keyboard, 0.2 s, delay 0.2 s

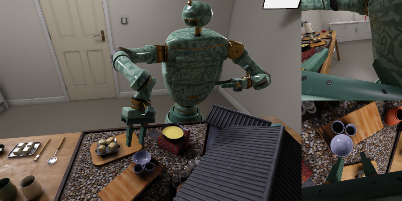R -69 411 440, -18 92 -34, -79 -34 -51, 41. L 379 396 865, -100 7 7, 8 28 96, 110. Camera 1348, -2 49 87, 100 3 0

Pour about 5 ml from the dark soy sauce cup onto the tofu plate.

R> d19 f6 s19 i2 q8 j3
